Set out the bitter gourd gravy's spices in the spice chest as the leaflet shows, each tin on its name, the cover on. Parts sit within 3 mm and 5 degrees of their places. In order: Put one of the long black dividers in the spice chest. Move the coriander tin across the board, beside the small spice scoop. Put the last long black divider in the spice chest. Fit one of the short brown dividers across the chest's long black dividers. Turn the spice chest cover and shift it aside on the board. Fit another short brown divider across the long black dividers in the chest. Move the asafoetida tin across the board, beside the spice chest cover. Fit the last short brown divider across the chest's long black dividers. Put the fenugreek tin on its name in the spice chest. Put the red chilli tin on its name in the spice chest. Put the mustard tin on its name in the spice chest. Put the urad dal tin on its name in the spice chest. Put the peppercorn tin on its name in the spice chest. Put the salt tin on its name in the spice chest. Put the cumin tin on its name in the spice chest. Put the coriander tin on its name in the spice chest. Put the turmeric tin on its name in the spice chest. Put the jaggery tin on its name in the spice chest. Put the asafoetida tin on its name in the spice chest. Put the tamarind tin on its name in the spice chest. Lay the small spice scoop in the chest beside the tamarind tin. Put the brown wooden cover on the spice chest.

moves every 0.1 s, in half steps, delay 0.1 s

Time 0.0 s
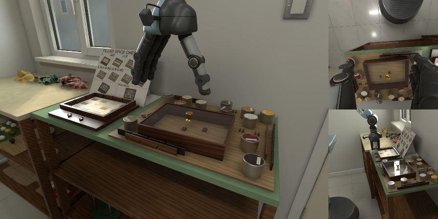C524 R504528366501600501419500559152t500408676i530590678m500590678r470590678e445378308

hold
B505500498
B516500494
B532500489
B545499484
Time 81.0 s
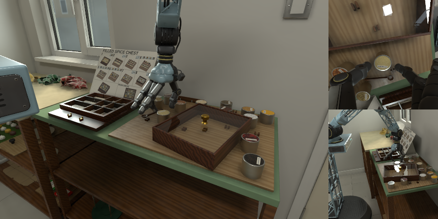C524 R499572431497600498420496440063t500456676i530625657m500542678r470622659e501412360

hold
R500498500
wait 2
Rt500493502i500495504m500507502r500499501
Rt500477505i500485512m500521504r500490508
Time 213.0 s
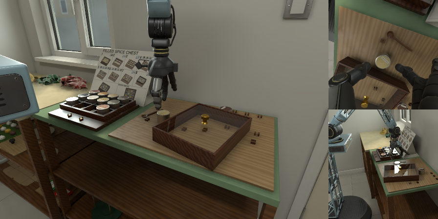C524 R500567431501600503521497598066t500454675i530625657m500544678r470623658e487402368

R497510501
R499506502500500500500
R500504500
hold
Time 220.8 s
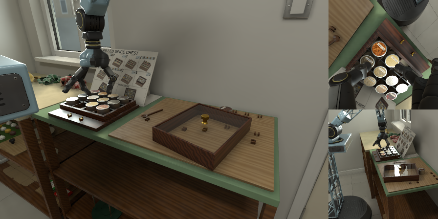C524 R430561448497600500401497483064t500455676i530624657m500543678r470624657e481408385

R633504494500532500500
R633504494500532500500
R635502494500532500500
R635504494498532499500
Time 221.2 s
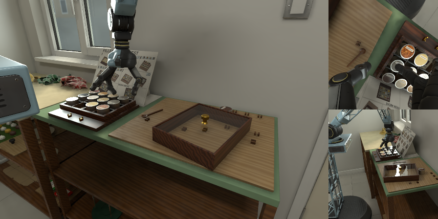C524 R462561447496600501401496510065t500455676i530625657m500543678r470624657e494410369

R634504495499532497500e539518457
R633504494499532497500e538520458
R633502494501532498500
R633504494500532500500
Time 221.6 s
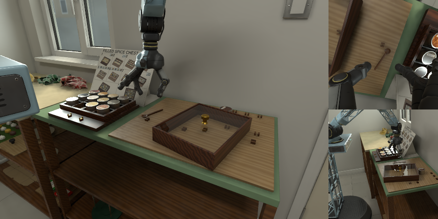C524 R491562446497600501406496533065t500455676i530625657m500543678r470624657e503415360

R634504495500532500500
R634504495501532498500
R634502493499532497500e529532479
R633502494499532497500
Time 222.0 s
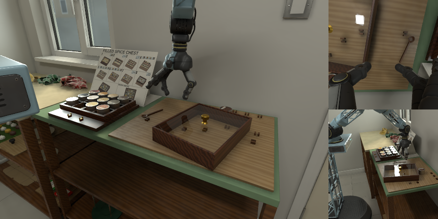C524 R516563445496600502415496552065t500455676i530625657m500543678r470624657e508419356

R635504494499532497500
R633504494501532498500
R632504496501532498500
R625508494499530497500e526554501
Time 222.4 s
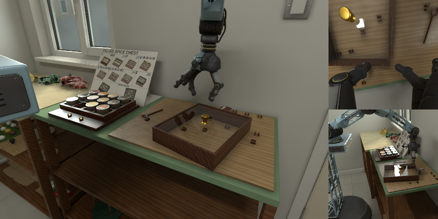C524 R545563444497600502429496571065t500455676i530625657m500543678r470624657e514428353

R606518498499524497500
R577526497501518498500
R539526500
R510520500
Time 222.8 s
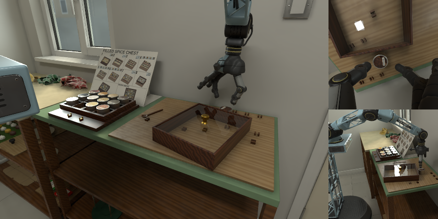C524 R568567443497600503444496583065t500455676i530625657m500543678r470624657e520442354

R499512502499500497500
R499506502
R500504500
hold
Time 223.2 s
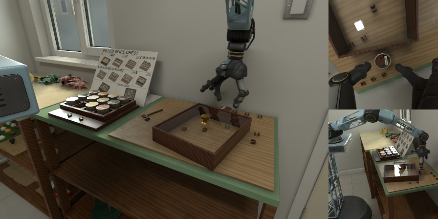C524 R569570443498600503445497583065t500455676i530625657m500543678r470624657e520442355

hold
R499500502
hold
hold
R500508500
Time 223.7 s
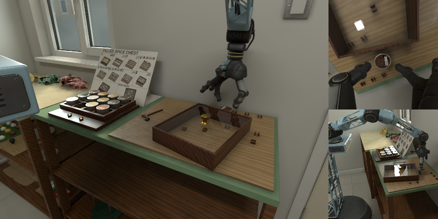C524 R569570443498600503444497583065t500455676i530625657m500543678r470624657e520442355

R500516500500502500500
R497530501
R497538501
R498532499
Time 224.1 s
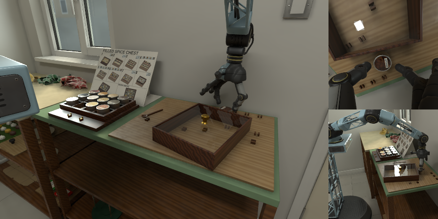C524 R568575443498600503445497584065t500455676i530625657m500543678r470624657e520445356

R501520498t500502500m500498500
R500508500t500505500m500495500
R500504500
R500502500t500505500m500495500
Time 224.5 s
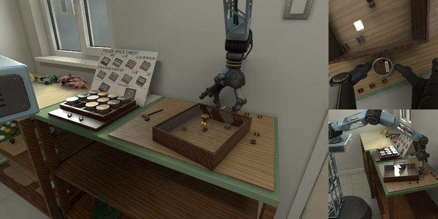C524 R569578443498600503445497584058t500458676i530625657m500540678r470624657e521447357

R500502500t500505500m500495500
Rt500499500m500495500
Rt500499500m500495500
Rt500506499i500499501m500491498r500499501
Rt500520495i500494505m500474492r500494505
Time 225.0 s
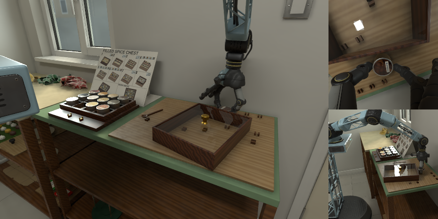C524 R569579443498600503445497584052t500459676i530624657m500535678r470624657e521447357

Rt500532490i500493506m500459483r500493506
R500490500t500533489i500492506m500454480r500492506
R498478503500496500500t500533489i500492506m500453479r500492506
R491462516500480500500i500492506r500492506
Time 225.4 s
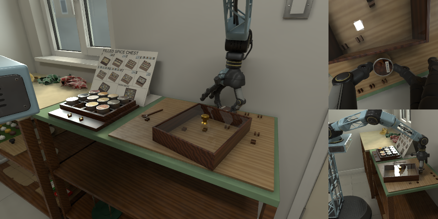C524 R568577443498600503444497583048t500463675i530616664m500534677r470615664e520446357

R487456530500460500500i500492505r500492505
R482466541500444500500i500492505r500492505
R478486546500440500500i500492505r500492505e503524517
R483518539500452500500i500492505r500492505
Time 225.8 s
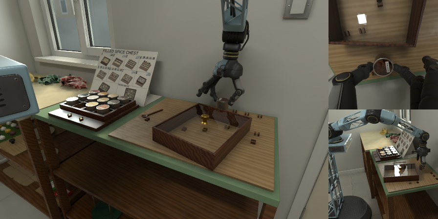C524 R565570450498600502422497562048t500463675i530607670m500534677r470607670e520445358

R490542525500468500500i500492504r500492505
R494544513500484500500i500492504r500494503
R498530503t500525492i500496502m500463486r500498501
R498514499t500509498i500502499m500487497r500502499
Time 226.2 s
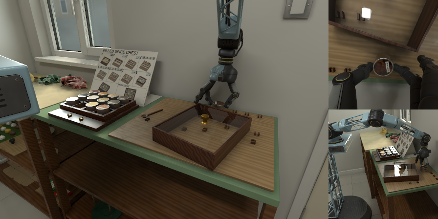C524 R563578455497600501411497545048t500463675i530597675m500534678r470598675e521454362

R501506498t500499500i500505498m500500501r500504498
R500500500m500501500
Rt500499500
hold
Rt500497500m500502500
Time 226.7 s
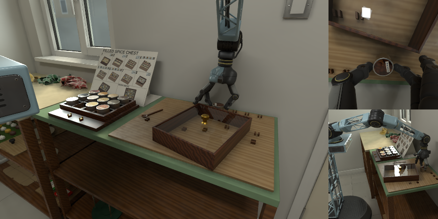C524 R563579454497600502411497545053t500461675i530602673m500537678r470601674e521454362

Rt500494500i500507495m500505500r500508495
Rt500493500i500514491m500506500r500515490
Rt500496500i500516489m500504500r500516490
Ri500514490r500514489
Ri500509493m500502500r500509492
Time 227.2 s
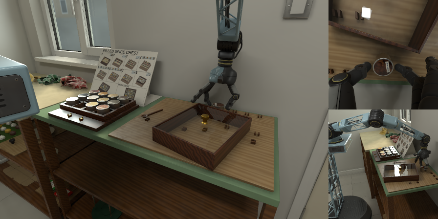C524 R563579454497600502411497545064t500455675i530618662m500542678r470618663e521454362

R500498500500502500500i500506495r500506495
R500498500500504500500m500501500r500504497
R500500500500510500500i500502498
R500500500500518500500
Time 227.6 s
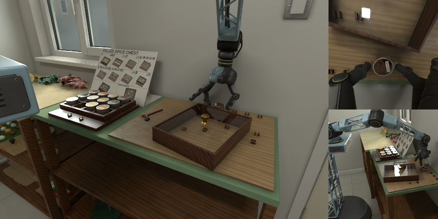C524 R563579454497600502412497548065t500455675i530624658m500543678r470624657e521454362

R500498500500526500500
R498496499500536500500
R497496501500542500500
R499496502500544500500
